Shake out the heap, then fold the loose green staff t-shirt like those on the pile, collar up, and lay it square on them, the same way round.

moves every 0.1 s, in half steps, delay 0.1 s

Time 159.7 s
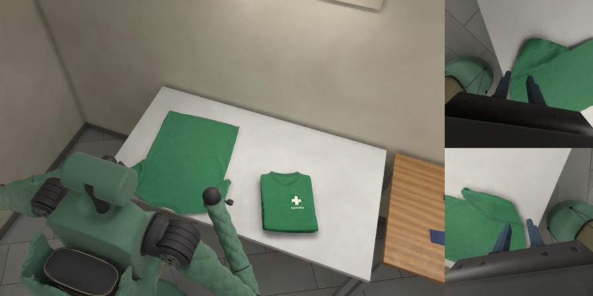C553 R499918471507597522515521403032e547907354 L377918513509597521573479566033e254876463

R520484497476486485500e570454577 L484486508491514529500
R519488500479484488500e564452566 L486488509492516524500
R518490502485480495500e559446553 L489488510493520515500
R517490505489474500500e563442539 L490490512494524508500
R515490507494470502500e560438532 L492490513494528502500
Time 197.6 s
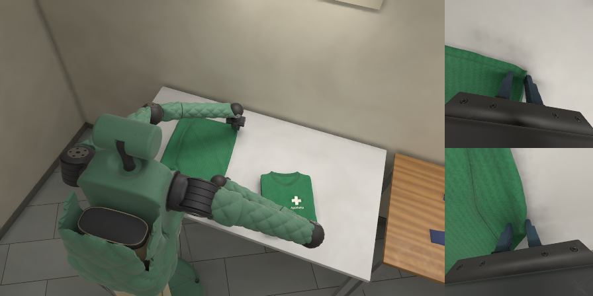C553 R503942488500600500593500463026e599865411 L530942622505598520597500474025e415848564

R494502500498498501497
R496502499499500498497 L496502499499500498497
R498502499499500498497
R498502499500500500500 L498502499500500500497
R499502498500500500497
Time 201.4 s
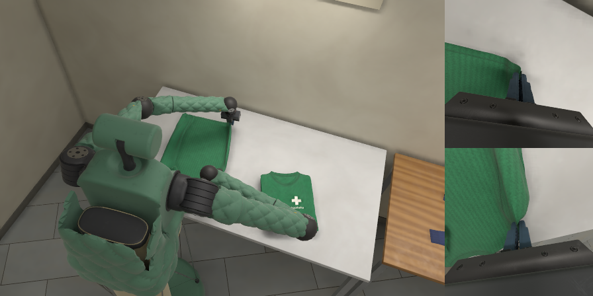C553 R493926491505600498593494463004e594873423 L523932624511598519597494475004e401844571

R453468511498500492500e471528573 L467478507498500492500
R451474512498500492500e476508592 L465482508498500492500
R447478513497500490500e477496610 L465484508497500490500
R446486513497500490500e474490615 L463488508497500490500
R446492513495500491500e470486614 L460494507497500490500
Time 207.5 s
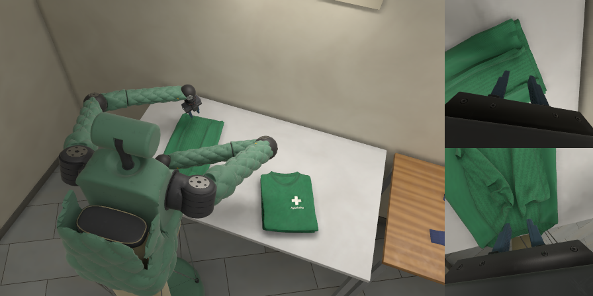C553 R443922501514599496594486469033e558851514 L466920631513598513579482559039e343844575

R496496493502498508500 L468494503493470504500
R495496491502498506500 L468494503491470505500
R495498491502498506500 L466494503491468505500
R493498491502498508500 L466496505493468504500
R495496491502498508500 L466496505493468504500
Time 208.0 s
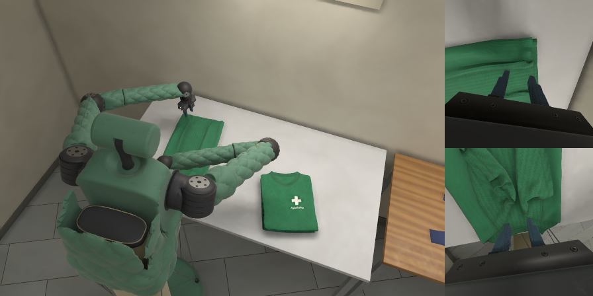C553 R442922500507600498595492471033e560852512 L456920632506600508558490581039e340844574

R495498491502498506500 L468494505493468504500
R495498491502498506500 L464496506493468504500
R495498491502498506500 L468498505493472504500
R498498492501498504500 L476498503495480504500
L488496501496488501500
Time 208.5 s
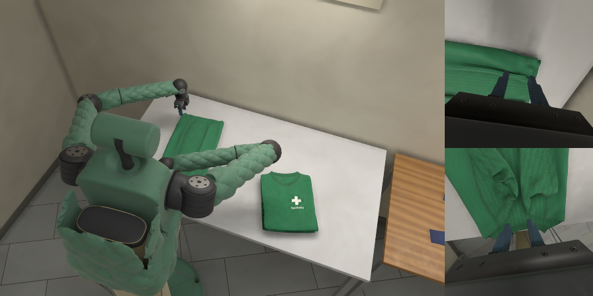C553 R440922498501600499596499473033e562853509 L447919634501600501532498595039e336844573

R501498496501500502500
hold
R499498496
hold
hold
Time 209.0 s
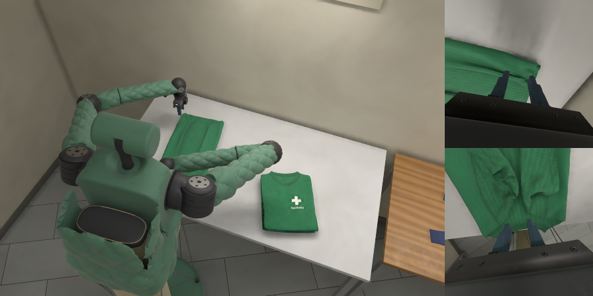C553 R440922498500600500596500473033e563853509 L445919635501600500527500596039e336844573

hold
L503496497
hold
R501498498
hold
hold
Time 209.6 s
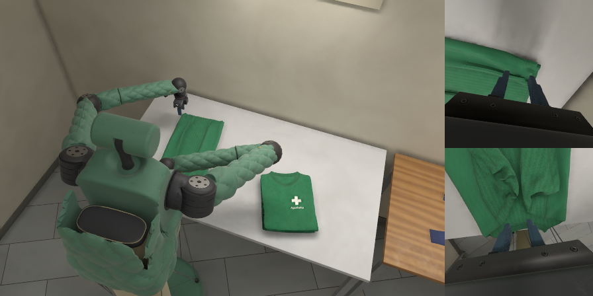C553 R440922498500600500596500473033e563853509 L446919635500600500527500596039e336844573

R502508499500500500540
R502520501500500500540
R502530501500498500540
R505538503502498499540
R503542503502500499537
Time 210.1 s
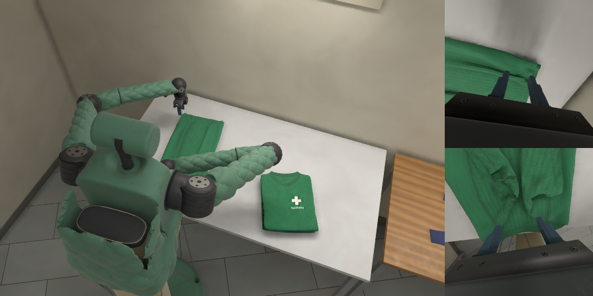C553 R440927498500600500597500474073e563854508 L446919635500600500527500596039e336844573

R502542499
R502542499
R502540499
R500530500
R499520498
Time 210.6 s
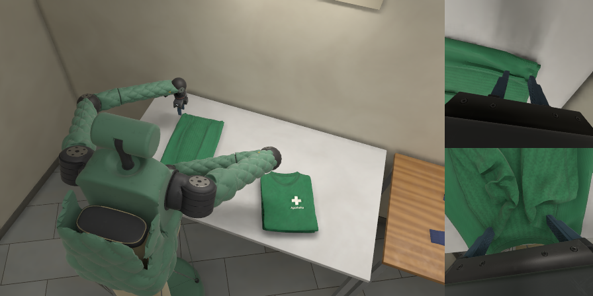C553 R441940499500600500596500474110e563860504 L446919635500600500527500596039e336844573

hold
R501502496
hold
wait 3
R499500498
R499502498
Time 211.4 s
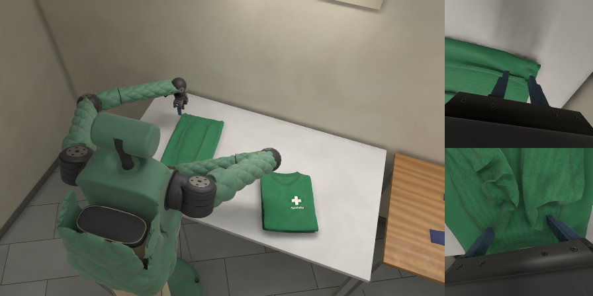C553 R441941499500600500596500474110e563861504 L446919635500600500527500596039e336844573

hold
R501502498
hold
R499502498
hold
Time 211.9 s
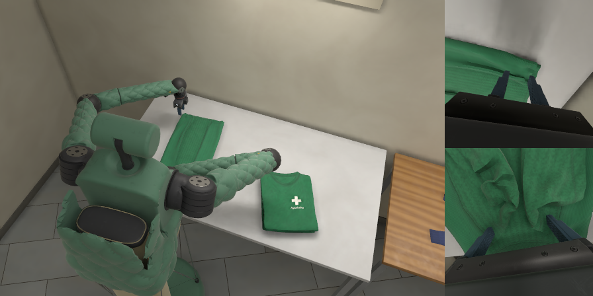C553 R441942499500600500596500474110e563861504 L446919635500600500527500596039e336844573

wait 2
R500500494
R500500492
R496502487
R495502483
R496500478
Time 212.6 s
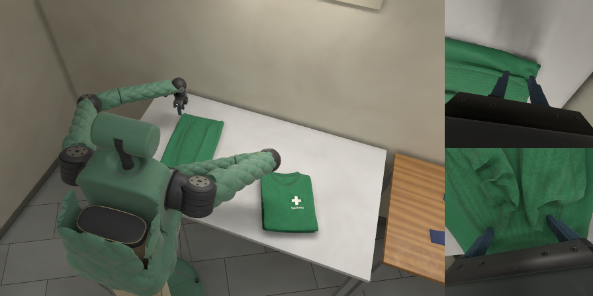C553 R440942497500600500596500474110e562862504 L446919635500600500527500596039e336844573

R495500474
R492502473
R492500473
R494500473
R494502471
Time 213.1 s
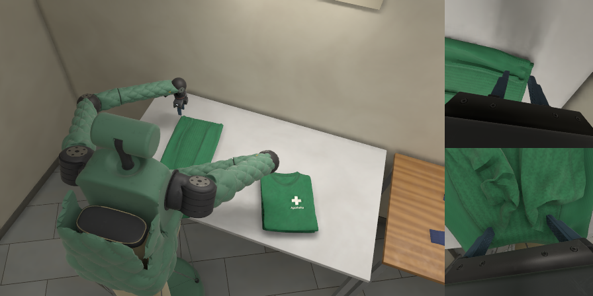C553 R439942492500600500596500474110e561865503 L446919635500600500527500596039e336844573

R492502473
R493502475
R495502476
R496502478
R498500484
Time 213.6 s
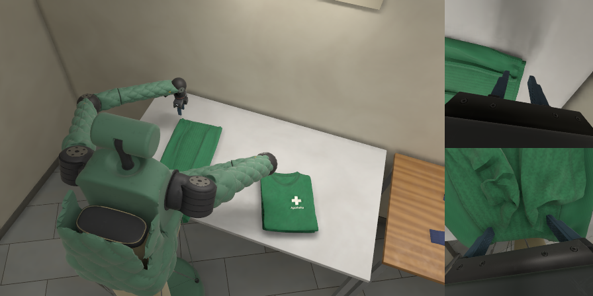C553 R437942486500600500596500474110e559868502 L446919635500600500527500596039e336844573

R499500488
hold
hold
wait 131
R500478500500500500490 L501498498500500500504
R504452505500500500490
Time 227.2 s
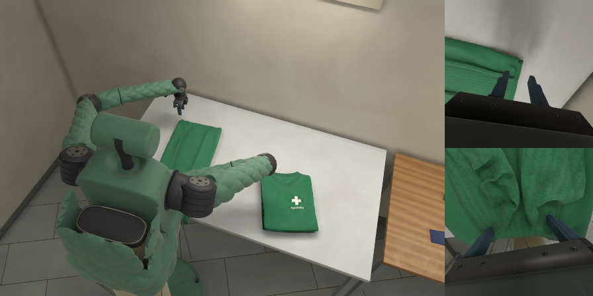C553 R437941484500600500596500474110e558868502 L446919635500600500527500596039e336844573

R506432513500500500490
R509428518500502500460
R516440527498512501460
R526460532496522501460
R537472537497524503462
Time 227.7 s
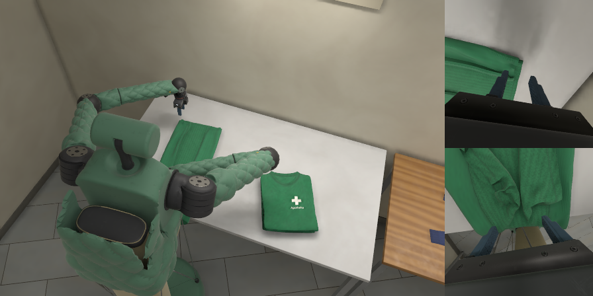C553 R439926490500600499595500468071e564859504 L446919635501600500527500596043e336844573

R548474547499526502500
R559476554499528502500
R567478560497528503500
R572482563496526501500
R573484569498526501500 L499496498
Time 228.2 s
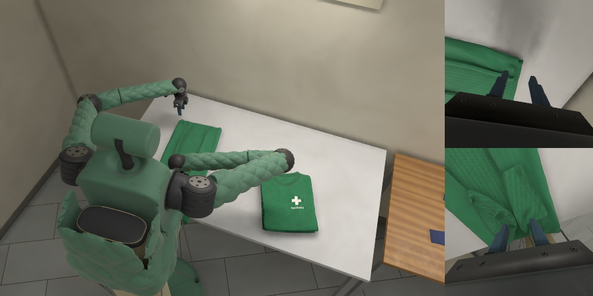C553 R455919505497600497584501445043e581848492 L446919635500600500527500596043e336844573

R572486571498528501500
R571488574497528503500
R565490575499526502500
R557492577498526501500e520472484
R545494579496528501500e510480497
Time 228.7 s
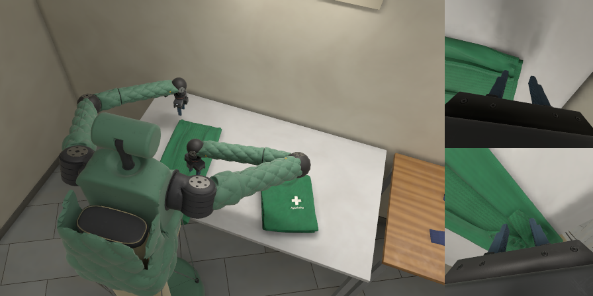C553 R474917525494600495567500426043e592839482 L446919635500600500527500596043e336844573

R534496578497528503500e501490504 L498498499499500498500
R527498575499526502500 L499498496499500496500
R526496578499526504500 L499498496498500494500
R524498578497526505500 L501498496496500493500
R524500576497526505500 L500498494496500493500
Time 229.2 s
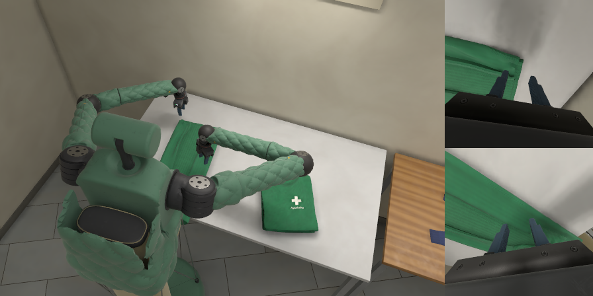C553 R483916547489599494546500411043e592837483 L446920635504600498527501596043e335845572

R524502578499526504500 L498500494496500493500
R523500581499526504500 L498500494496500493500
R522502579497526503500 L498500494496498493500
R522502579497526503500e476506534 L498500494496498493500
R521504581499526504500e474506534 L498502494496500493500
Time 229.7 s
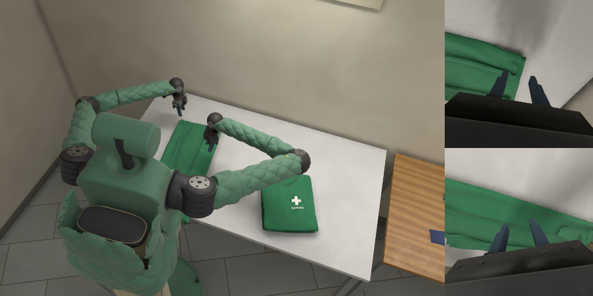C553 R490917569483598494522498403043e589839488 L447920633510599494526503597043e333847571

R522504585499528504500 L498502492496500493500
R519506584499528504500 L500502492496500493500
R518508584499526504500 L500502494496500493500
R516510585497526505500 L500502494496500493500
R514510587497526505500 L500502492496500493500
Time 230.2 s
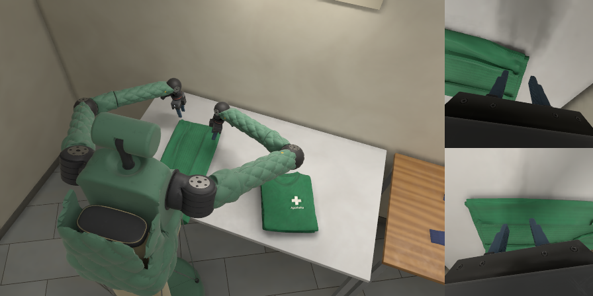C553 R496920593477597497497496400043e582841496 L447922632517598490526505596043e331849570

R515514589499526504500 L497504490496500493500
R514514585499526502500 L497504490496500493500
R508510566499520502500 L500500492498500494500
R502506545501514502500 L501498496499500496500
R501502518
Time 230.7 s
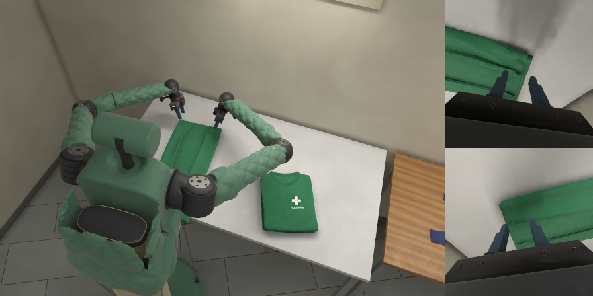C553 R499924615473596499476492403043e572844505 L447923631522597487527506596043e329851568

R501500504
R501498498500502500500 L499496496
hold
hold
hold
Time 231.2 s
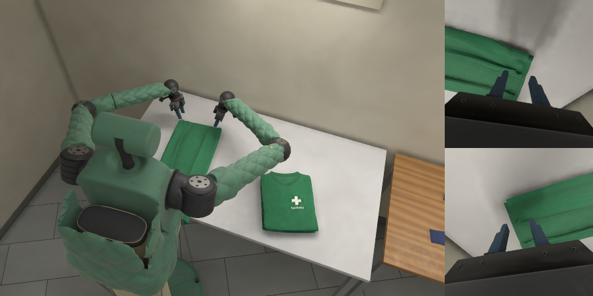C553 R499924617473596500473492404043e571844506 L446923630523597487527507596043e328851568

hold
R500496500 L500496500
R501496502 L501496502 B499500500
R501496504 L501496504 B497500500
R502496506 L502496506 B495500500
R503496510 L505496509 B493500500
R504496513 L506496513 B492500500
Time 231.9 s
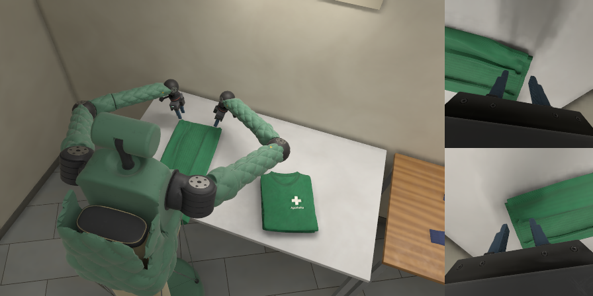C553 R499924617473596500473492404043e570844505 L446923631523597487527507596043e329851567

R504496515 L506496515 B490500500
R505496519 L505496519 B489500500
R506496521 L506496521 B488500500
R509496524 L507496525 B487500500
R507498525 L509498524 B486500500
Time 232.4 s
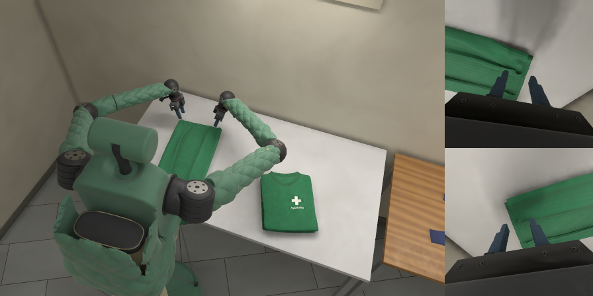C553 R499924617473596500473492404043e566844503 L446923631523597487527507596043e332851563

R507496525 L509498524 B485500500
R508496527 L508498527 B484500500
R508496529 L506496527 B484500501
R508496529 L508494529 B484500501
R508496529 L508496529 B484500500
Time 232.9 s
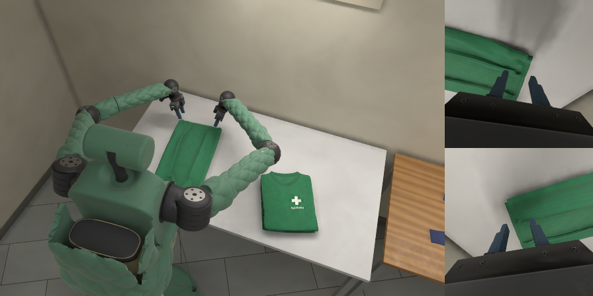C553 R499924618473596500473492404043e556844500 L446923631523596487527507596043e337849556

R510498528 L508496529 B484500500
R508496527 L509496526 B484500500
R509496526 L508496527 B485500500
R507496525 L508498527 B485500500
R506496523 L507496525 B486500500
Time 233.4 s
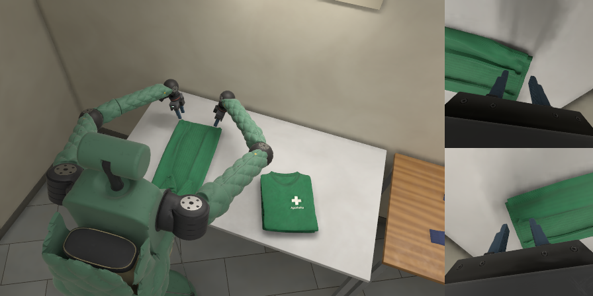C553 R499924618473596500474492404043e547843497 L446923631523596487527507596043e344848549

R506496523 L506496523 B486500500
R504494522 L507494519 B488500500
R507496519 L505496517 B489500500
R505496517 L505496517 B490500500
R504496513 L504496513 B491500500
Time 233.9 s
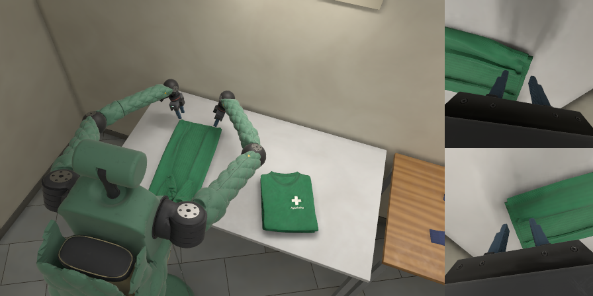C553 R499924617473596500473492404043e539842495 L446923631523596487527507596043e349847544

R505496509 L505496509 B493500500
R504496505 L502498506 B495500500
R499496504 L501496504 B497500500
L501496502
hold
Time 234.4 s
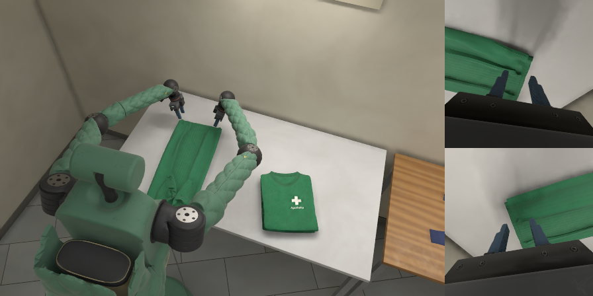C553 R499924617473596500473492404043e536842494 L446923631523597487527507596043e351846542

hold
hold
R501494496
hold
hold
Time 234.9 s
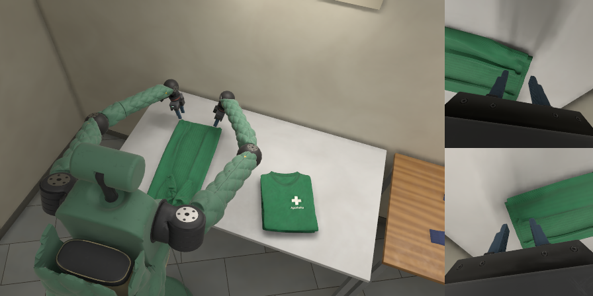C553 R499924618473596500473492404043e536842494 L446923631523597487527507596043e351846542

hold
R500508494500500500514 L499508496500500500515
R500520494502500499500 L499522496
R503534495 L497536497502500499500
R503540497502500499500 L498542499
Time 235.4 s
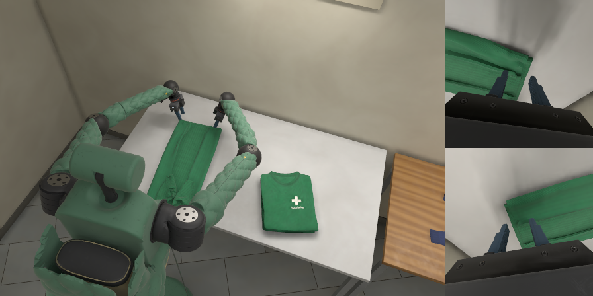C553 R499928617473596500473493404056e535844494 L446927631523596487527507596059e352848542

R503546495502500499500 L496548501
R502542493 L498546501
R500532494502500499500 L498536499502500499500
R501520496 L499522496
R501508496 L497508497
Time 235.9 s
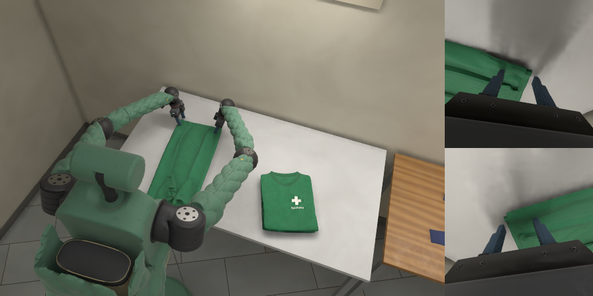C553 R500939617473596501473494404057e532848494 L446939631523596488527506596058e356852540

hold
hold
R499496498 L499496498
hold
R499498496 L501498498
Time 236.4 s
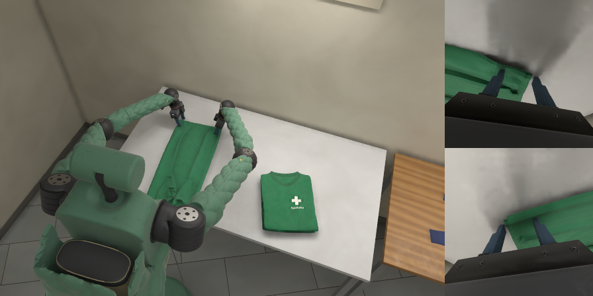C553 R500940617473596502473494404057e531849494 L446940631523597488527505596058e357853540

R499500496 L501500498
R499502496 L501502496
R497502497
R497502497 L499500496
L499500496
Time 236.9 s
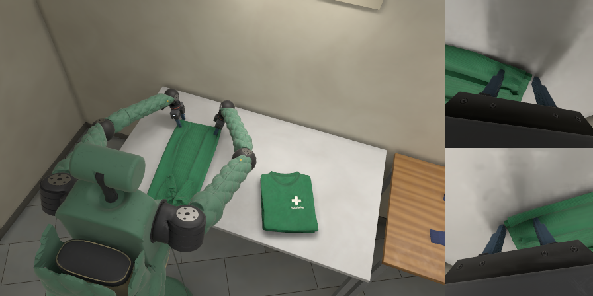C553 R500942617473596502473494404057e530850494 L446941631523597488527506596058e358853539

R499502496 L501500496
L501500498
L501502498
hold
hold
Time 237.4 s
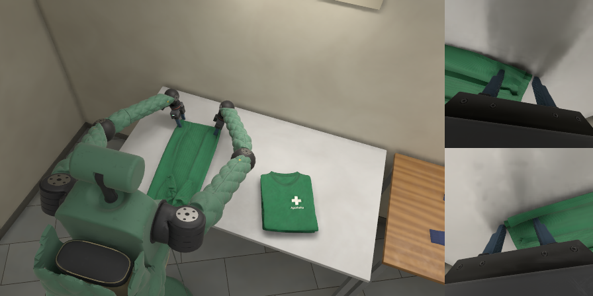C553 R500942617473596502473494404057e530850494 L446942631523597488527506596059e359853539

hold
hold
R499500496502500499497 L501502496501500498497
R498500494 L500502494
R497500490500500500497 L499502490500500500500
R497502490500500500497 L499500490500500500497
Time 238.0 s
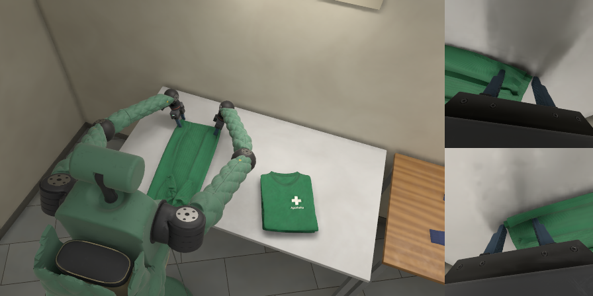C553 R499942616473596502474494404052e531850494 L446942631524596488527506596056e358854539

R497502490502500499497 L499500490
R497500490502500499497 L497502490502498499497
R497502490500500500497 L497502488
R497502490500500500497 L497502490500500500497
R497502490500500500497 L497502490
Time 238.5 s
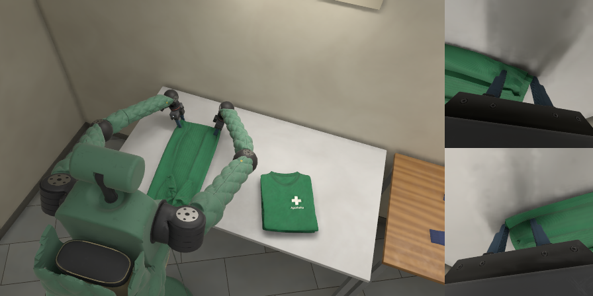C553 R499942615474596502474494404045e532850493 L445942629524596488526506596047e355854539

R497502490500500500497 L499502490502500499497
R497502488502500499497 L499502490
R497502488502500499497 L499502490500500500497
R497502490500500500497 L499504488
R497502490500500500497 L499504490502500499497
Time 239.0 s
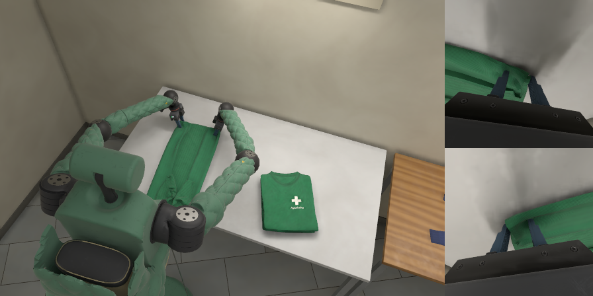C553 R499942613474596502474495404036e534850491 L445942628524596488526506596041e354854539

R497502490500500500497 L497502490
R497502490500500500497 L497504490500500500497
R497502490500500500497 L497504490
R497502490500500500497 L497502490500500500497
R497502490500500500497 L499504490
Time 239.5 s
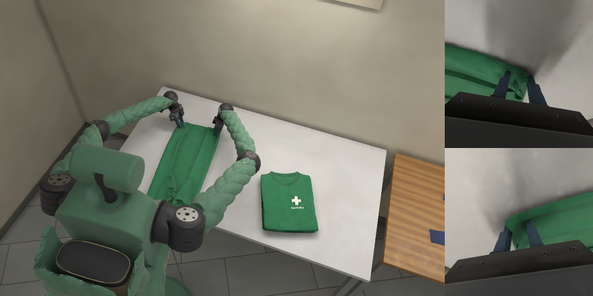C553 R498942612473596502474494404028e536850490 L445942626524596488526506596032e351855539

R498502492502500499497 L498504492502500499497
R499502496502500499497
R499502496500500500497 L499504496500500500497
R499502498500500500497 L501504496
R499502498500500500497 L501504496500500500497
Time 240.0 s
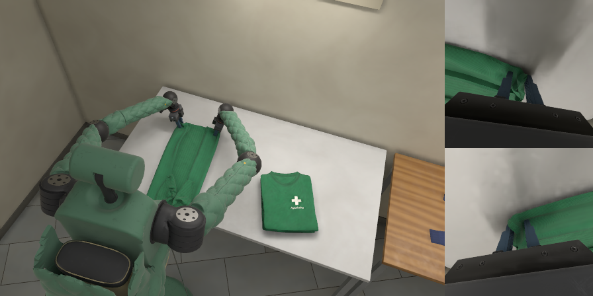C553 R498942611473596502474495404021e537850490 L445942626524596488526506596026e351855539

R499502498500500500497
R499502498502500499497 L499504498502500499497
R499502496502500499497
R499502496500500500497 L501504496500500500497
R499502498500500500497 L501504496
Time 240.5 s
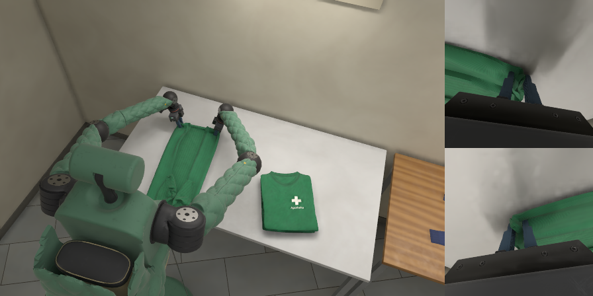C553 R498942611473596502474495404016e537850490 L444942626524596488526506596019e351855539

L499504498502500499497
R498502499502500499497
L499504496500500500497
R499504496500500500497
L501504496502500499497
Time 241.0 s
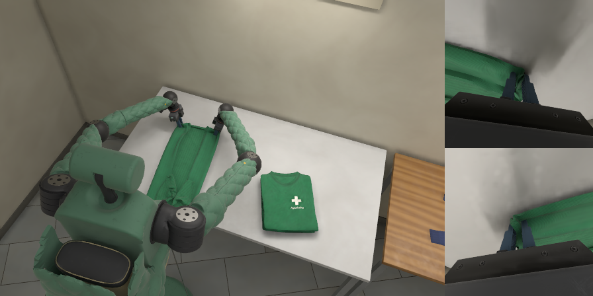C553 R498942611473596502474495404012e536850490 L445941626524596488526506596014e351855539

R499502496500500500497
L499504496500500500497
hold
L501504498
R499504496502500499497
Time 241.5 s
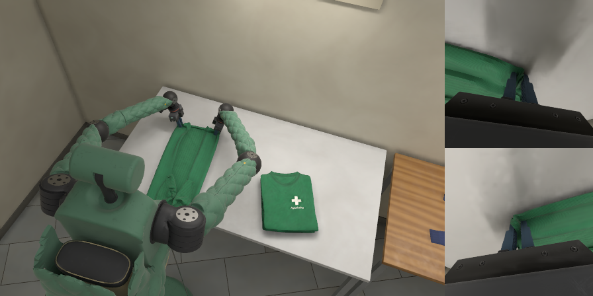C553 R498942611473596502474494404010e537850490 L445941626524596488526506596012e351855539

L501504496502500499497
hold
L499504496
hold
L499504496500500500495
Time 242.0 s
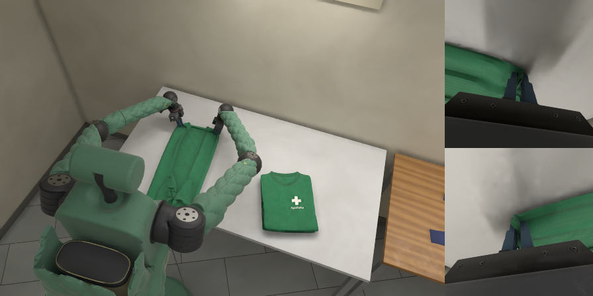C553 R498942611473596502473495404008e537850490 L445941626524596488526505596010e350855539

L499504496501500502495
L501504496
hold
R499502496
R496490485 L496490485
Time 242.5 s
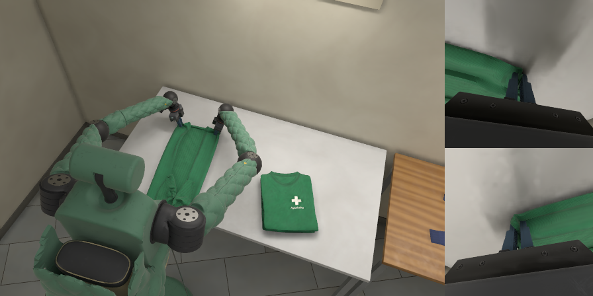C553 R498942611473596502474495404008e537850490 L445941626523597488526505596006e351855539

R491472469 L491472467
R489454460501500498500 L490456457502502499500
R488442456 L489444453502502499490
R487442454 L487442454
R487446454 L487446454500500500500
